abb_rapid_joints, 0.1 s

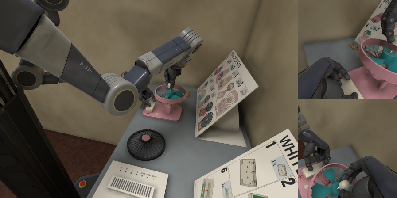R joints -28 43 1 59 32 -84 -61, 491 125 167, 0 0 -100, 0 100 0, 17, tips 15 30 124, 24 61 125, 7 62 125, -10 43 56, -22 42 51. L joints 20 -28 -9 96 24 -14 26, 409 183 46, 52 -49 -70, -70 -71 -2, 19, tips 19 -23 124, 17 -71 125, 6 -44 73, -9 -40 64, -21 -40 58. Torso joints 685. Base. Camera 263 -472 490, 17 83 -54, 97 -22 -3
T_ROB_R: MoveAbsJ [-28.0,43.2,0.9,58.8,31.7,-84.1,-60.9], vmax, fine, tool0;
T_ROB_R: g_MoveTo 16.6;
T_ROB_R: Set_thumb [15.2,30.4,123.9];
T_ROB_R: Set_index [24.0,61.5,125.3];
T_ROB_R: Set_middle [6.6,62.4,125.1];
T_ROB_R: Set_ring [-10.1,43.4,55.7];
T_ROB_R: Set_little [-21.9,41.8,50.8];
T_ROB_L: MoveAbsJ [20.4,-27.6,-9.5,95.8,24.2,-13.6,26.3], vmax, fine, tool0;
T_ROB_L: g_MoveTo 19.4;
T_ROB_L: Set_thumb [19.4,-22.9,123.9];
T_ROB_L: Set_index [17.4,-70.9,125.0];
T_ROB_L: Set_middle [6.4,-43.7,72.7];
T_ROB_L: Set_ring [-9.4,-40.0,64.4];
T_ROB_L: Set_little [-20.8,-39.8,57.9];
Set_torso [684.5];
Set_base [0.0,0.0,0.0];

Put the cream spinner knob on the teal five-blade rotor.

T_ROB_R: MoveAbsJ [-28.0,43.3,1.0,58.6,31.7,-84.0,-60.9], vmax, fine, tool0;
T_ROB_R: g_MoveTo 1.4;
T_ROB_R: Set_thumb [16.9,44.8,119.2];
T_ROB_R: Set_index [22.5,54.1,123.0];
T_ROB_R: Set_middle [6.3,55.4,122.1];
T_ROB_R: Set_ring [-10.4,42.8,55.8];
T_ROB_R: Set_little [-21.4,41.7,51.0];
T_ROB_L: MoveAbsJ [21.0,-27.3,-10.0,94.6,23.7,-14.3,26.4], vmax, fine, tool0;
T_ROB_L: g_MoveTo 23.8;
T_ROB_L: Set_thumb [15.3,-19.7,124.3];
T_ROB_L: Set_index [15.4,-73.4,125.4];
T_ROB_L: Set_middle [6.5,-43.8,72.0];
T_ROB_L: Set_ring [-9.5,-39.9,64.4];
T_ROB_L: Set_little [-20.5,-39.8,58.0];
